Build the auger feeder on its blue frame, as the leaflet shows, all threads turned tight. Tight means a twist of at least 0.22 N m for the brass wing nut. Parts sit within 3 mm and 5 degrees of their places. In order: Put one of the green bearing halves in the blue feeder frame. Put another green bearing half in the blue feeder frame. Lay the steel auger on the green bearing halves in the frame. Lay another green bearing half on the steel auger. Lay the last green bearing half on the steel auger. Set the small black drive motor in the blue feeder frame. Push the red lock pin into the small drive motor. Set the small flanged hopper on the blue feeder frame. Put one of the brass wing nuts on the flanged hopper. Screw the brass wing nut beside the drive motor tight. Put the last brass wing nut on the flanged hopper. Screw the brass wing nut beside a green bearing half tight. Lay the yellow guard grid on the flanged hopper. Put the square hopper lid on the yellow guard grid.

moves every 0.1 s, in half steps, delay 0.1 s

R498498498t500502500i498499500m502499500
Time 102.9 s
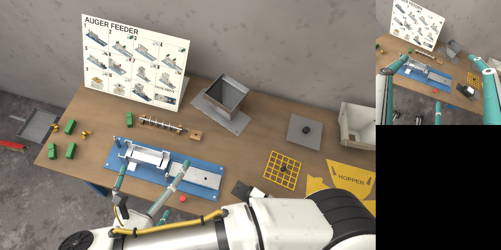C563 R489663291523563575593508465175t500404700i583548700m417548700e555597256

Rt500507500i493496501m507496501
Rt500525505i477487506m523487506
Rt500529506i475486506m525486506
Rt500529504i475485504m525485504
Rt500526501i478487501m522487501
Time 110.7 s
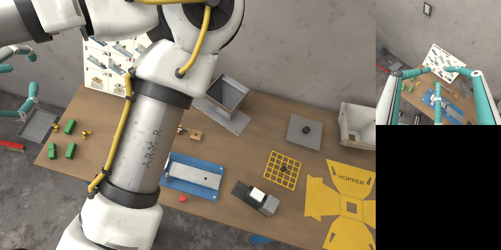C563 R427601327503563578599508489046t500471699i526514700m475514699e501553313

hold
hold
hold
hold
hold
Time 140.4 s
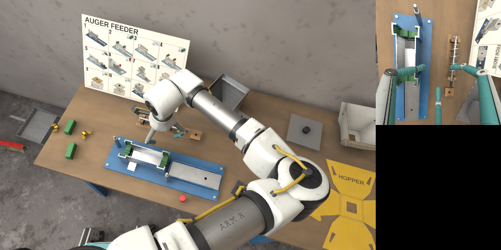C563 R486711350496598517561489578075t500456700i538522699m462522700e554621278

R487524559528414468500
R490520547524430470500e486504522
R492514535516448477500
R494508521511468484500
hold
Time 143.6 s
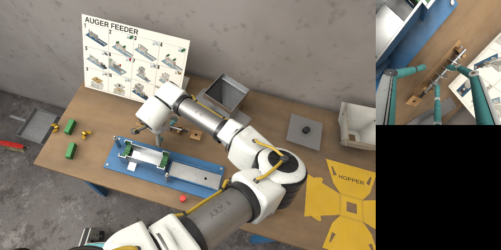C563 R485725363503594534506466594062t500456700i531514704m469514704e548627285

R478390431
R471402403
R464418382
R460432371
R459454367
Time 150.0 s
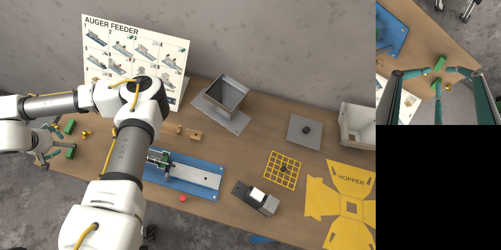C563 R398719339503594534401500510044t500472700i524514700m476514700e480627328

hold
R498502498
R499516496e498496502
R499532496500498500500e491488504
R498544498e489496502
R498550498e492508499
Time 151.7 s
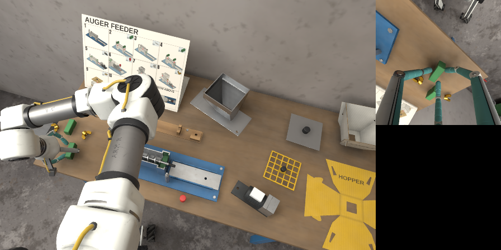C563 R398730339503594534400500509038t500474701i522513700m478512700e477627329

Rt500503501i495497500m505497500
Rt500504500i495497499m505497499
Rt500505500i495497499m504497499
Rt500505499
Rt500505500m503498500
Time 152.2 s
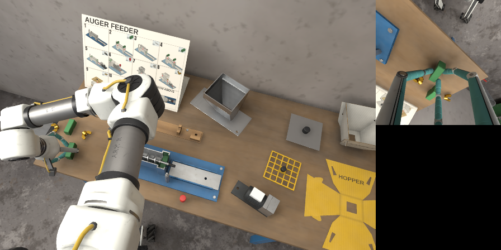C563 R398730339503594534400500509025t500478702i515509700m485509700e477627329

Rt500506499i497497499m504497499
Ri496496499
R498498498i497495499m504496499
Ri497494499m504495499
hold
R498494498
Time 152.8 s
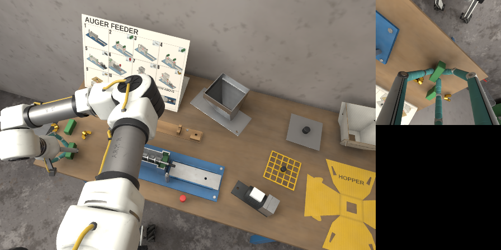C563 R398730339503594534400500509023t500479702i514508700m486509700e477627329

R500476498
R509454497
R537430497498504500500
R570416496496508499500
R603410494494512499500
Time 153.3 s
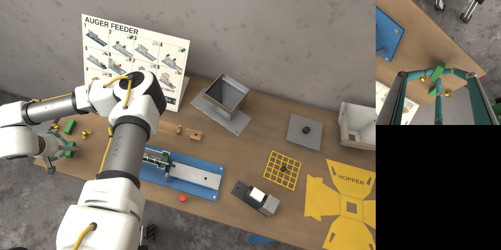C563 R400725338503594534400500509023t500479702i514508700m487508700e479624329

R623408494492514499500
R632408491492516499500
R634408491492516499500e642440458
R638416490492516497500
R640428491492516497500
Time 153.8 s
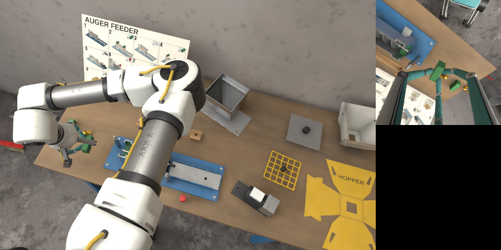C563 R423707337506595529402500518023t500479702i514508700m487508700e503611326

R634466489492516497500
R621502491492514497500
R589534492494510497500
R554546495496506497500
R525538496
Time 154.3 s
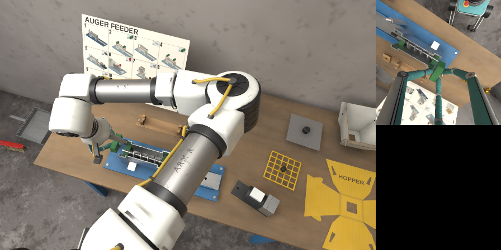C563 R449702336509597524404503528023t500479702i514508700m487508700e526606314

hold
hold
hold
hold
R498504498503504505500
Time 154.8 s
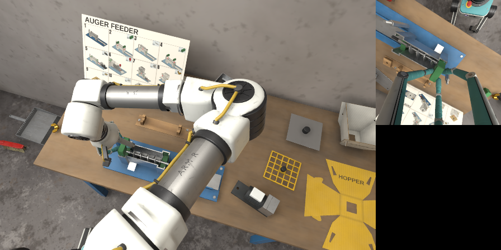C563 R452707335511597523404504529023t500479702i514508700m487508700e528608312

R500508498504506509500
R502512498504506509500
R502512498
R500508502
R499504504504500501500
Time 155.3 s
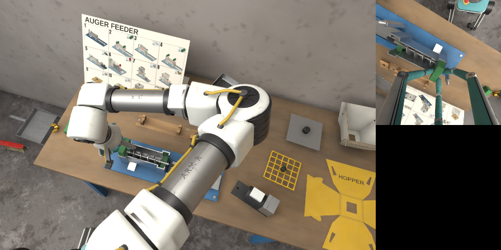C563 R452709336507597525405499531023t500479702i514508700m487508700e530609310

R500504502509500497500
R497506495515500495500
R496508491517500495500
R494508491515500497500
hold
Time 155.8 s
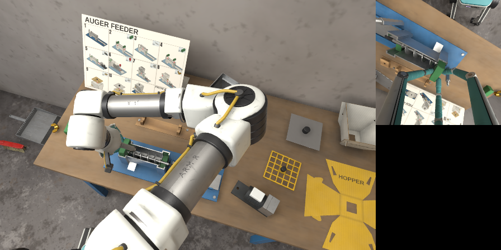C563 R452710336509594532405499531022t500479702i514507700m487508700e529610311

hold
hold
hold
R498512498
R498526498
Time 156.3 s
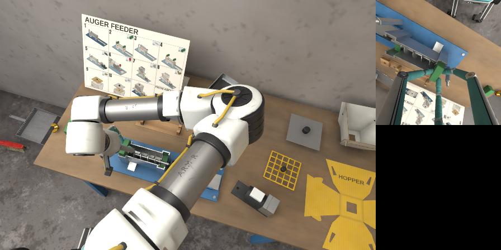C563 R452711336509594534405498531022t500479702i514507700m487508700e528611312

R498534498
R498530498
R498520498
hold
hold
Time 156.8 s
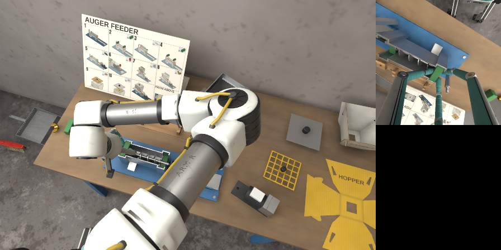C563 R452716336509594534405498531022t500479702i514507700m488508700e527614312

hold
Rt500504499i500501500m501497499
Rt500501500i500501500m500499500
Rt500499500i501500500m499500500
Rt500498500m499500500
R498498498t500498500i502500500m498501500
Rt500498500i503501500m497501500
Rt500496499i505503500m493503500
Rt500498499i505503500m491503500
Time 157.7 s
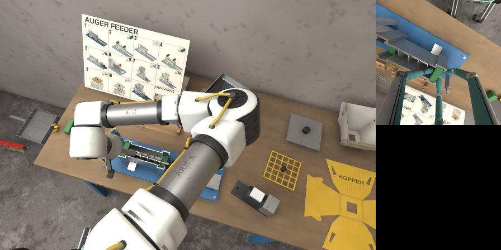C563 R452717336509594534405498531027t500475702i516509700m486510699e527615312

Rt500501498m491502500
Rm493501500
Rt500502499m495499500
Rm498498500
R498494498t500501500
R498480498m501498501
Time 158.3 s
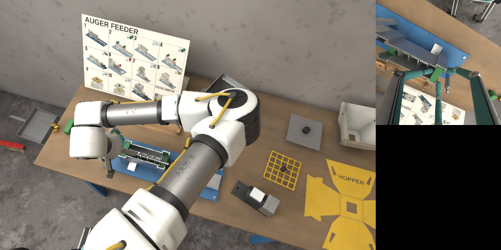C563 R452717336509594534405498531037t500476700i520512700m477514699e527615312

R498462498m501497500
R498448498m502497500
R498444498m503499500
R498456498
hold
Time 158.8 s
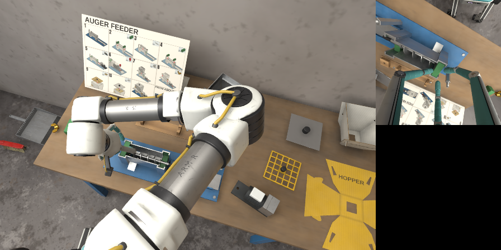C563 R452710336509594534405498531035t500477700i520512700m478511700e528611311

hold
hold
hold
R489488502501512504500t500498500i502501500m498502500
R478480508500528510500t500495500i504502500m496503500
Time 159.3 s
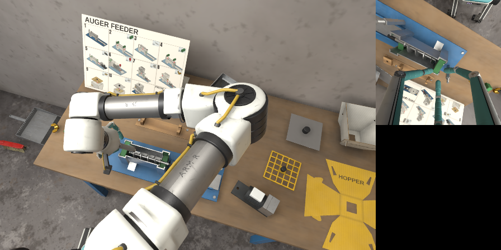C563 R452707336509594534405498531034t500477700i520512700m480511700e529610311

R462478518500550520500
R449482523499568526500
R440488528498584532500
R435494531496592536500
R433502535496598536500
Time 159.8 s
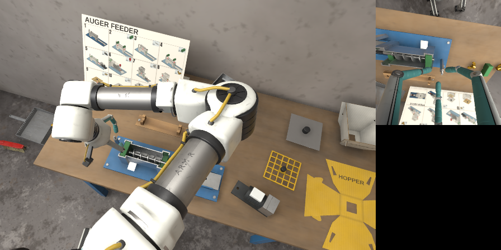C563 R444704340508595530426485565043t500472700i524514700m476514700e525612314

R431510534496600536500
R431516534494602533500
R429520534494602531500
R431520534492602531500
R431522534493602529500
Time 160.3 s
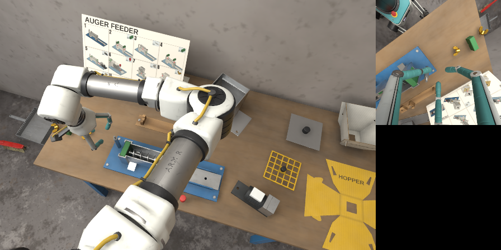C563 R431707346504597522488478597043t500472700i524514700m476514700e516621318

R431520534491604527500
R431520534490604525500
R431520534490604525500
R431522534488604522500
R431522534488604520500
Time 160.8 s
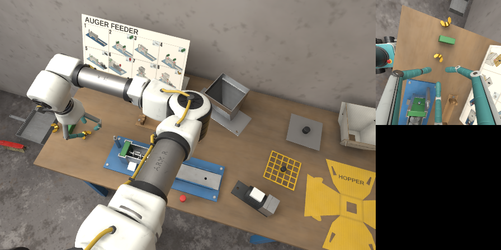C563 R417712353499599514557489581043t500472700i524514700m476514700e505631321

R431522534487604518500
R431522534487604516500
R431520534485604516500
R433520533485600514500
R440518530486592512500
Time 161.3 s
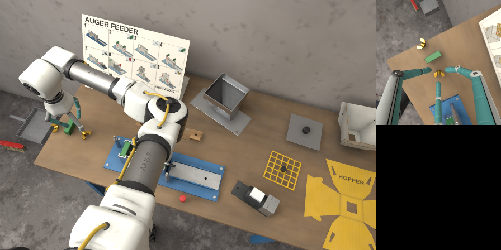C563 R404716360495600506597504525043t500472700i524514700m476514700e491639322

R449516523488576508500
R462510518491558504500
R476506510495536503500
hold
R494500499
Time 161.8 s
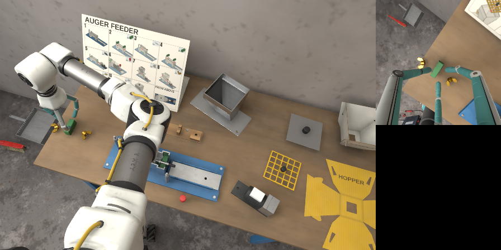C563 R395719364492600501598508480043t500472700i524514700m476514700e481643322

hold
hold
hold
R501514496
R501530496500498500500
R501546496
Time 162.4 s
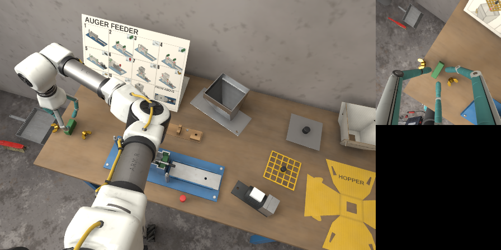C563 R395720364492600502597509479043t500472700i524514700m476514700e481643322

R499550496
R498546498
R498538498
R498524498
hold
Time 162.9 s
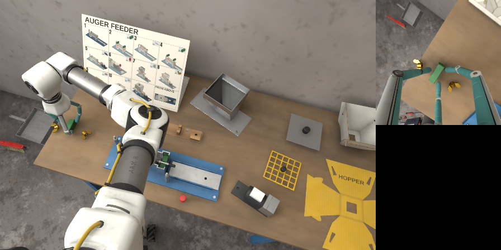C563 R395729363492600501598509480043t500472700i524514700m476514700e480647320

R498502498
hold
hold
Rt500502501i496498500m504498500
hold
Rt500502501i496498500m504498500
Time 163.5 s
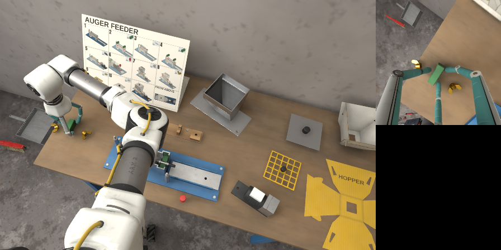C563 R395730363491600501598509480042t500472700i523513700m477513700e479647320

Rt500503501i496498500m504498500
Rt500503501i496497500m504498500
Rt500504500i496497500m504497500
Rt500505500i496497500m504497500
Rt500505500
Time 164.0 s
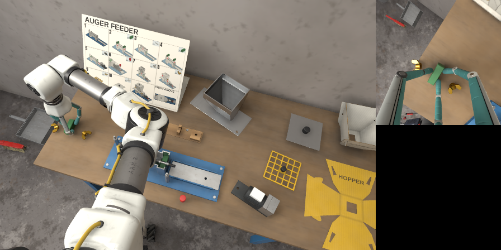C563 R395730363491600501598509480028t500477702i517509700m483510700e479647320

Rt500506499i497498499m503498499
Ri495498498m505497498
Ri495497498m506496498
Ri495495498m505495498
Rm503494498
Ri498494499m502494499
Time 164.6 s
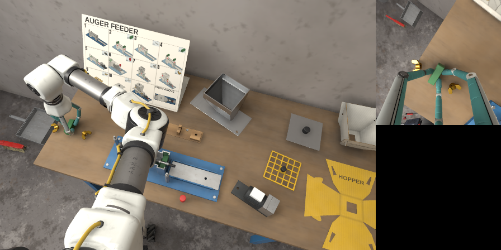C563 R395730363491600501598509480022t500479702i513509699m487509699e479647320

R498494498
R503474496
R511452494
R542432481502502500500
R577422465
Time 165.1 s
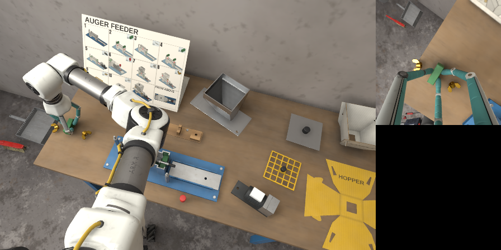C563 R396728363492600502598509480021t500478702i512507699m487507699e481646321

R613420449504502501500
R632420442504502501500
R641422438504504501500
R641422438
R641422438502504500500
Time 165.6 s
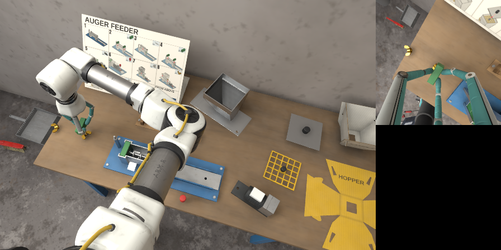C563 R416713355490599505597510478021t500478702i512507699m487507699e505641317

R641424438504502501500
R646440435504502501500
R650458431504502501500
R655480430502504500500
R657496431504504501500
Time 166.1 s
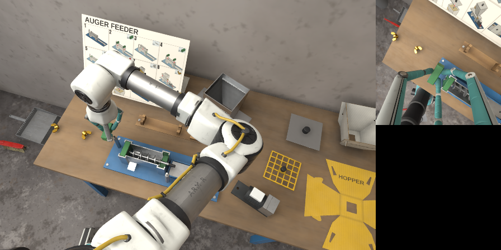C563 R445700344489599508597512477021t500478702i512507699m487507699e533632301

R657506431
R655510430504504501500
R650512435
R637516439504504501500
R602528453
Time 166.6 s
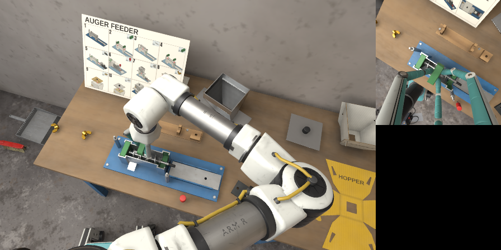C563 R476701331489599511596514475021t500478702i512507699m487507699e557620273

R565538469
R529532485
hold
hold
hold
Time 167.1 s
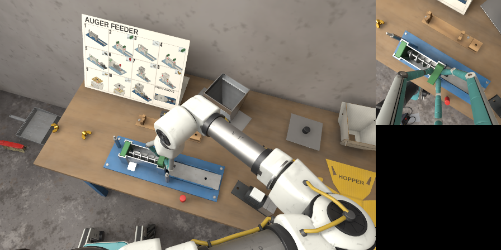C563 R490707325488599512595515474021t500478702i512507699m487507699e562613259

hold
R498504498500500498500
R498508500499500496500
R496512499
R496512497
R495508493
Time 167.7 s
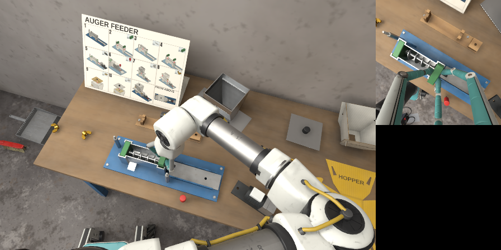C563 R490708325490599512596513474021t500478702i512507699m487507699e562614260

R496504491498500502500
R497504493491500503500
R500504500485500505500
R499506506483500505500
R499508506485500503500
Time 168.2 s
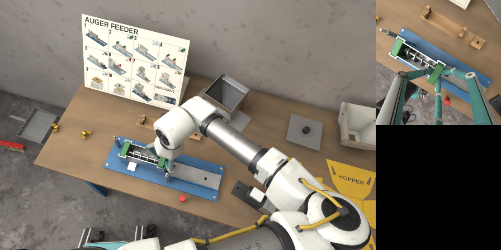C563 R490710324489599508595513473021t500478702i513507699m488507699e561615261

R499504504491500503500
hold
hold
hold
hold
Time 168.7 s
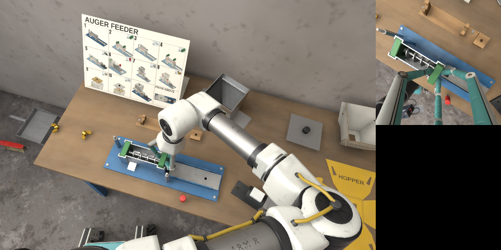C563 R490711325487599502595513472021t500478702i512507699m488507699e560617263

R498512498
R498526498
R496534497
R496530497
R498518498
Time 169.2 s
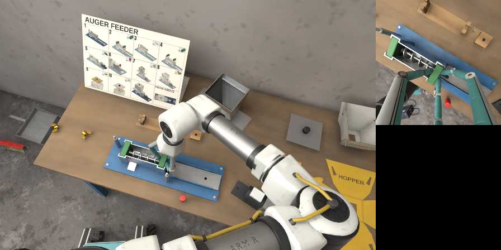C563 R490715325487599502595513472021t500478702i512507699m487507699e560618263

R498508500
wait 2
Rt500504499i499497499m499501500
Rt500501500i500499500m500501500
Rt500499500i501500500
Rt500499500i502500500m499500500
Rt500498500i503501500m498500500
Rt500498500i503501500m497501500
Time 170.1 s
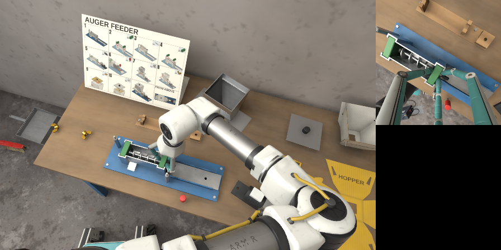C563 R490717325487599502595513472023t500476702i512508699m487508700e560619264

Rt500496499i506503500m495503500
Rt500499499i508503501m495503500
Rt500501498i508503501
Rt500503499i506502501
Rt500503499i504501500
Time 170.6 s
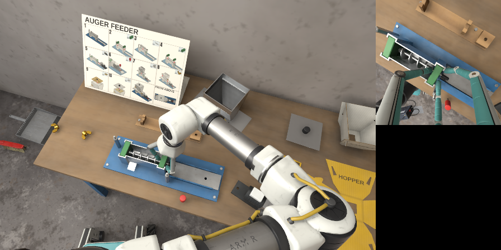C563 R490717325487599502595513472036t500475700i521512700m480511700e560619264

Ri499499500
R496494497
R498478498i497499500
R498462498i498499500
R498448498
R496444497i499499500
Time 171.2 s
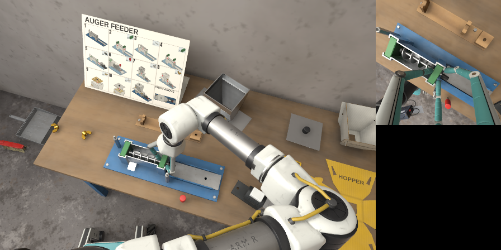C563 R490715325487599502595513472034t500476700i520512700m480511700e560619264

R496456497
hold
R498488498
hold
hold
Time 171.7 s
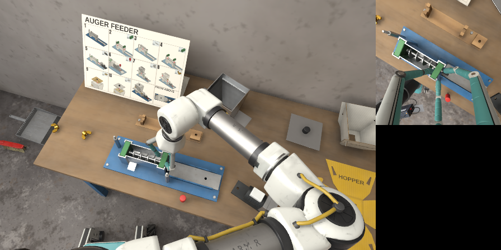C563 R490708325487599502595513472033t500477700i519511700m480511700e561616263

R518492489496514499500t500498500i502501500m498501500
R542488479492530501500t500493500i507504500m493504500
R580490463486554501500t500487500i512506500m489506500
R608494450480574500500t500484500i514508500m486508500
R633498440474590499500t500484500i515509500m485509500
